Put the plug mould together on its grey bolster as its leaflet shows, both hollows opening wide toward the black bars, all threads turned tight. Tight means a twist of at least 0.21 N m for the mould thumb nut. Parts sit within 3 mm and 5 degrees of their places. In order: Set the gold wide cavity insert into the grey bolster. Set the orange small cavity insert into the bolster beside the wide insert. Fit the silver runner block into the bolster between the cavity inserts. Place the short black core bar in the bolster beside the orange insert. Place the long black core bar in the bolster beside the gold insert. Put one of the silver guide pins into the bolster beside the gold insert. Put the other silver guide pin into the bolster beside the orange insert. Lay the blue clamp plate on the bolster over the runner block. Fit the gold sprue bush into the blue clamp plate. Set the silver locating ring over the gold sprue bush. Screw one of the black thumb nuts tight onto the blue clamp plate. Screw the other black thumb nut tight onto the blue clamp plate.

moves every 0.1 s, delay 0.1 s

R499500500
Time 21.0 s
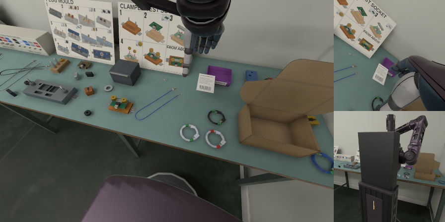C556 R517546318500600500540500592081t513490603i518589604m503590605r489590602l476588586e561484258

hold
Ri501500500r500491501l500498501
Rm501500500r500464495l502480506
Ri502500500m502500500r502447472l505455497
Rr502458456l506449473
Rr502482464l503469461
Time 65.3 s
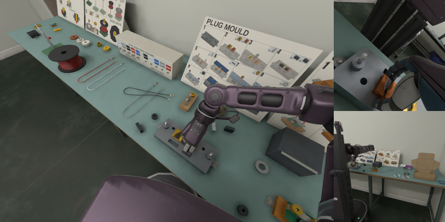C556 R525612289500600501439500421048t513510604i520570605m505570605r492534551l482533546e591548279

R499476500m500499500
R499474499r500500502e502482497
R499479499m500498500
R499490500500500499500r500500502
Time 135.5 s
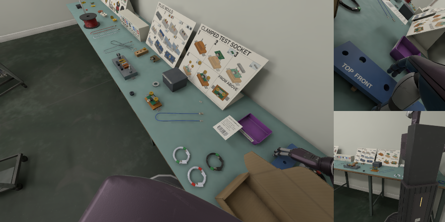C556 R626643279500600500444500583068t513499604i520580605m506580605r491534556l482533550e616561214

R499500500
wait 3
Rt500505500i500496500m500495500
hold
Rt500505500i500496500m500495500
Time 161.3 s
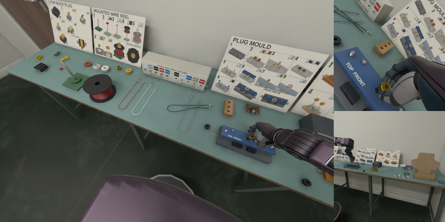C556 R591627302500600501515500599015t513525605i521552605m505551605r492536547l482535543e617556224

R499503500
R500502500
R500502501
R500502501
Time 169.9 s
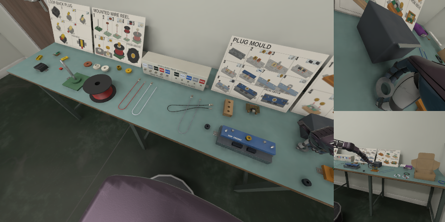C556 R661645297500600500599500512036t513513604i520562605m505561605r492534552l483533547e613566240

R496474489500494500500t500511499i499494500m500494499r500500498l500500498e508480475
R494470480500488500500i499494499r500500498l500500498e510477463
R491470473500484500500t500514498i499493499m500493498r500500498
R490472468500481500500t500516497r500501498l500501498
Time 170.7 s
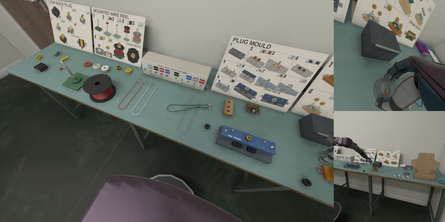C556 R656626278501600500586499550036t513513604i520561605m505560605r492534548l482534543e615553205

R490488468500480501500
R490489470499481501500
R492490473499483500500r500501499
R494493480500487500500
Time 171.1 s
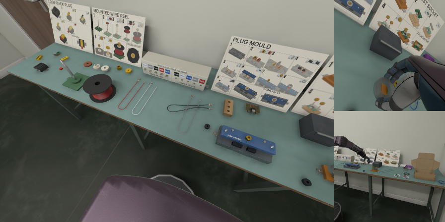C556 R652621265500600500569500572036t513513604i520562605m505561605r491535548l482535543e610551190

R496495487500492500500
R497498494500496500500
hold
hold
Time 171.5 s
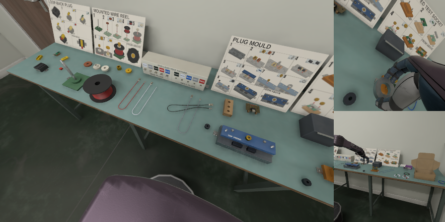C556 R651620260501600500561499579036t513513604i520562605m505561605r491536547l482535543e608550186

hold
R499499501
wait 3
B499503503
B497514511
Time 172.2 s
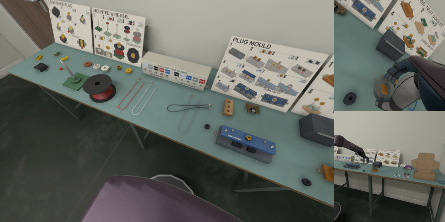C556 R651620260500600500561500579036t513513604i520562605m505561605r491536547l482535543e608550186

R497499502 B495528522
B492542533
R494496503 B489552541
B487558545
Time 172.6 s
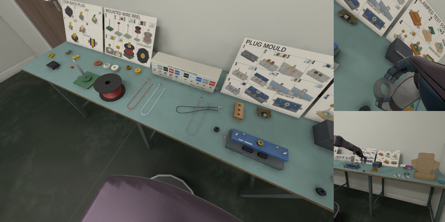C556 R650620261500600500561500579036t513513604i520562605m505561605r491536547l482535543e605550189

B487558545
B488553543
B490546537
B493535528
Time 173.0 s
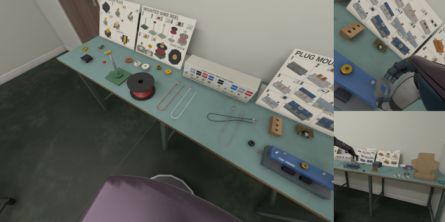C556 R651619260501600500561499579036t513513604i520562605m505561605r491536547l482535543e607550188

B496520516
hold
hold
hold
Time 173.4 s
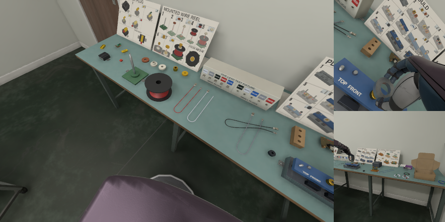C556 R651619260501600500561500579036t513513604i520562605m505561605r491536547l482535543e610550186

hold
hold
hold
hold
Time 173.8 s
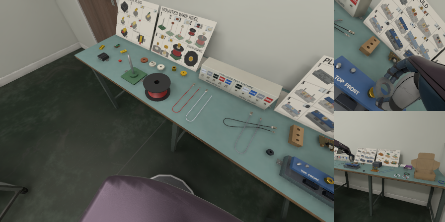C556 R651619260501600500561499579036t513513604i520562605m505561605r491536547l482535543e609550186

hold
R500503500
R500507500
R500512500
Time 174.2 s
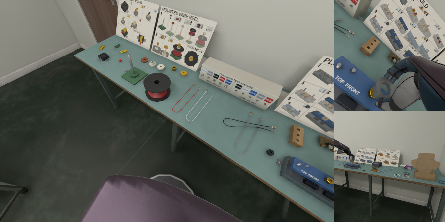C556 R651620260500600500561499579036t513513604i520562605m505561605r491536547l482535543e609551187

R500514500
R500513501
R500510501
hold
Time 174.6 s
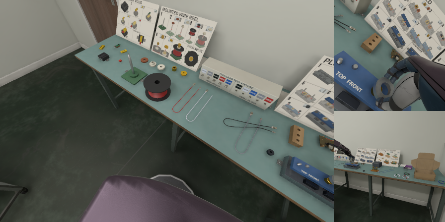C556 R651626260500600500561500579036t513513604i520562605m505561605r491536547l482535543e610551189

R499501500
hold
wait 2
R497500502
R496501503
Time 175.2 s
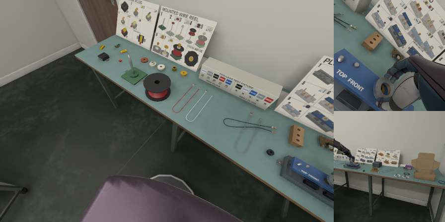C556 R651627260500600500561500579036t513513604i520562605m505561605r491536547l482535543e610551189

R497502503
R498503502
R500503501
R500502501500500499500
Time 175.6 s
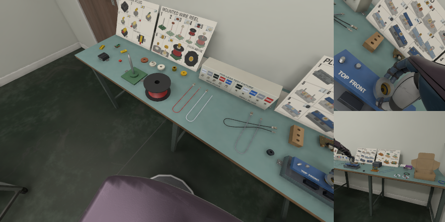C556 R651628261500600500561500579036t513513604i520562605m505561605r491536547l482535543e610551190

R501501501
R500501501
R499502500
R498503500
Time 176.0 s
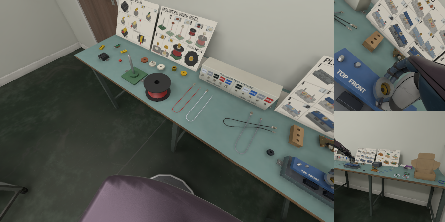C556 R651629261501600500561499579036t513513604i520562605m505561605r491536547l482535543e611552191

hold
hold
hold
R499502500
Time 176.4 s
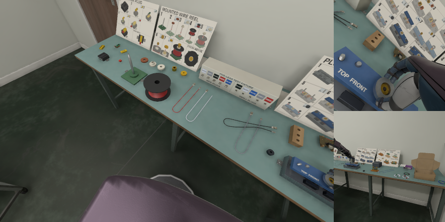C556 R651630261501600500561499579036t513513604i520562605m505561605r491536547l482535543e611552191

R498504500
R498505501
R498504501
hold
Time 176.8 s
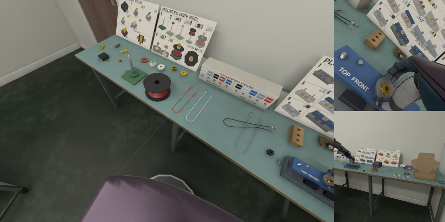C556 R651632261501600500561499579036t513513604i520562605m505561605r491536547l482535543e611552192

R499501500
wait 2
R499500500t500508499i499496499m500496499
Rt500499500i500499500m500499500
Rt500498500i500502500m500502500
Rt500496500i500504500m500504500
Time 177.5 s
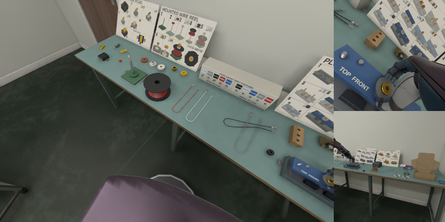C556 R651632261501600500561499579038t513511604i520562605m505561605r491536547l482535543e611552192

Rt500493500i500511500m500511500r500500501l500500501
Rt500494500i500511500m500509500r500497503l500498504
Rt500499500i500506500m500507500r500498505l500499503
R499499501i500501500m500502500r500499503l501498503
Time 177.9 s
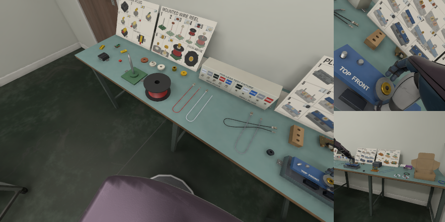C556 R651632261501600500561499579054t513505604i520573606m505571605r492534549l482534545e611552192

R499494501i500499500r500500502l501499504
R499485501r500500502
R499478500
R499476500i500499500r500500502
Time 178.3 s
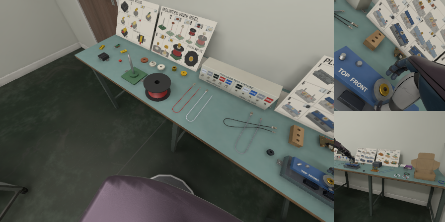C556 R651628261501600500561499579053t513507604i520572606m505572605r492534553l482532549e610551190

R499480501r500500502l500500501
hold
R499497500
Rr500500501
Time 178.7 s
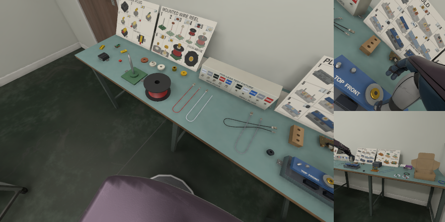C556 R651622261501600500561499579053t513507604i520572606m505572605r492534555l482532550e609550188

hold
R498500501
Rt500498500i499503500m500495499
Rt500493501i497508501m499482492
Rt500487500i495514499m499471476
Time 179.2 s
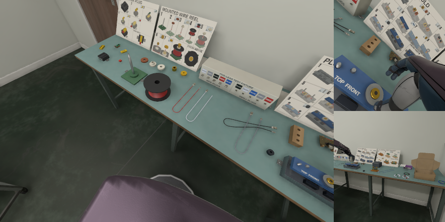C556 R651622261501600500561499579053t513506605i520574606m505569604r492534555l482532550e609550188

Rt500486499i494513498m500472464
Rt500490498i498509498m500484468
Ri498504499m501494483
Ri498501499m501499493
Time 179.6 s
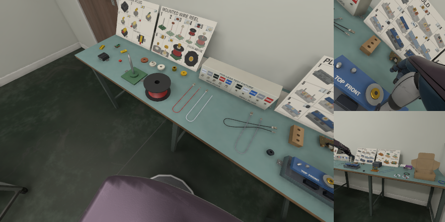C556 R651622261501600500561499579060t513491604i515589604m505537566r492534555l482532550e609550188

Ri498500500
Rt500505501i498495501
R496500504500497500500t500512501i499483501
R491501508500494500500t500514501i500484501
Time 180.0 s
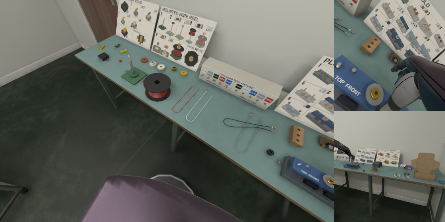C556 R651622261501600500561499579056t513493604i513586605m505537562r492534555l482532550e609550188

R483502515500489500500t500512500i500488500
R477502521500485500500t500512500
R473503525500482500500t500505500i500495500
R471503526500480500500t500505500i500495500
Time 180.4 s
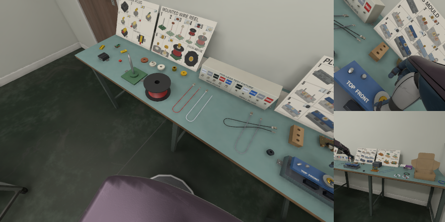C556 R644623268501600501547499588032t513509605i512570605m505537562r492534555l482532550e611551191

R469504527500479501500t500503500
R469504527500479501500t500503500
R470505527500480500500t500504500i500494500
R471507527500480500500t501514498i502484497m500500498r500500498l500501498
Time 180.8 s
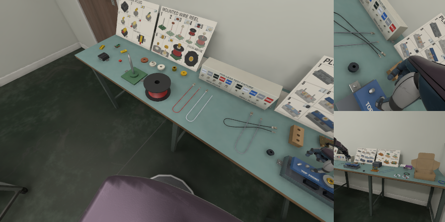C556 R632624279500600501519499598026t513512605i512565605m505537562r492534555l482532550e613552199

R472510525499481500500t500501500i500501500m501500500r500501500l500501500
R474512523499483500500t500497500m500500501r500500501
R479510517500487500500r500500501e505503522
R486507511500491500500
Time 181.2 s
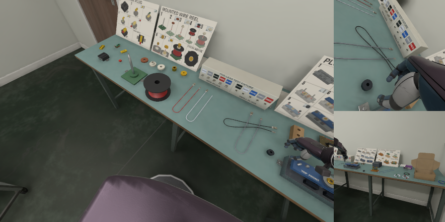C556 R621629289500600500493500600022t513515604i513564605m505537562r492534555l482533550e616555208

R494503505
R497501501
hold
hold
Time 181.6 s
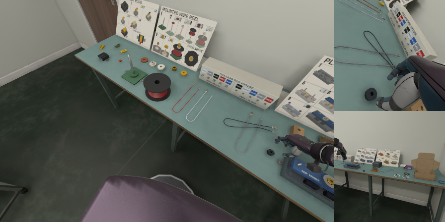C556 R619630291500600500487500599024t513514604i513565605m505537563r492534556l482533550e616554210

hold
R499506500
R499513500500499500500
R499521501
R499526501
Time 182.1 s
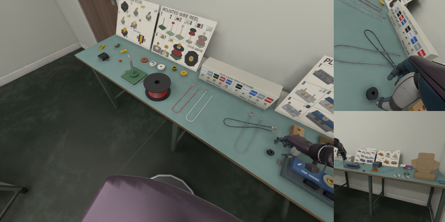C556 R619634291500600500486500599024t513514604i513565605m505537563r492534556l482533550e616556212

R499527500
R499523500
R499515500
R499508500
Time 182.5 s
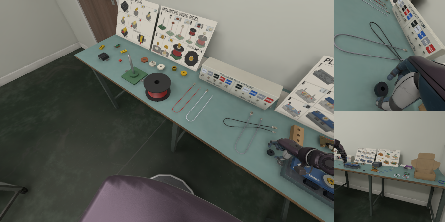C556 R619644291500600500486500599024t513514604i513565605m505537563r492534556l482533550e616560216

hold
hold
hold
Rt500506500i500495500
hold
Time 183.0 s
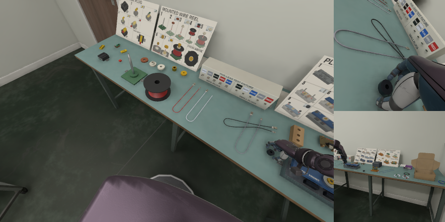C556 R619645291500600500486500599024t513514604i513565605m505537563r492534556l482533550e616560217

Ri500495500
Rt500504500i500495500
Rt500504500i500495500
Ri500495500
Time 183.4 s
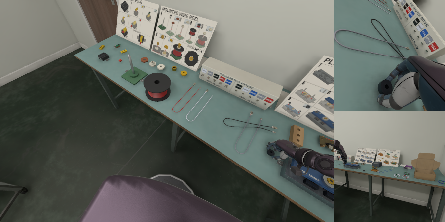C556 R619645291500600500486500599015t513520604i513559605m505537563r492534556l482533550e616560217

Rt500502499i500497499
Rt500507498i501492498m500500498r500500499l501500499
Rt501513496i502487496m500500497r500500497l501500498
Rt501515496i502486496
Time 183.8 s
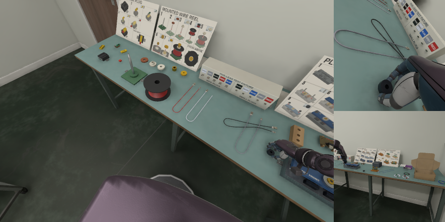C556 R619645291500600500486500599013t512521604i513557605m505537562r492534555l482533550e616560217

R498496500i502486496m500500497l500500498
R498491500r500500498l500500498
R500483498500498500500t502514497m500500497r500500498
R503475494500495500500r500500498l500500498
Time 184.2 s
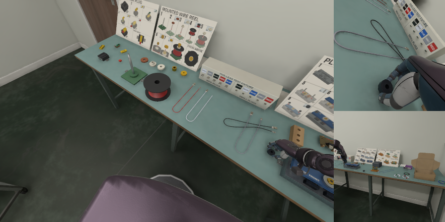C556 R619643291500600500486500599012t512522604i513556605m505537558r492534552l482533547e616559215

R508469490500491500500
R511467485500486500500t502514496m500500498r500500498l500501498
R514468482500482500500
R515471481500480500500
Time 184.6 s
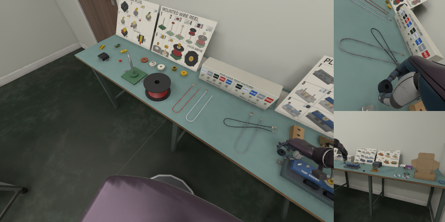C556 R623631286500600500471500596012t512522604i513556605m505537556r492534550l482534545e615555207

R515477482500481500500m500500498r500501498l500501498
R515483482500481500500
R512492484500484500500
R509502488500488500500m500501499r500501499
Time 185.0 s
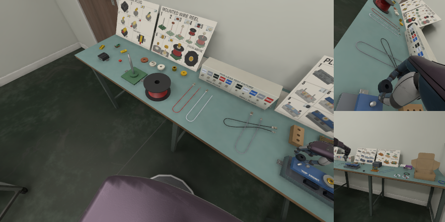C556 R630622278500600501447499585011t512522604i513556605m505537554r492534548l482535543e615554206

R505509493499493500500
R502511497
R500508499
R499504500
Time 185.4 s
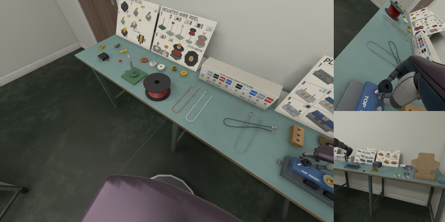C556 R632626275500600500439500580012t512522604i513556605m505538553r492535547l482535543e615556208

R499501500
hold
R499499500500499500500
hold
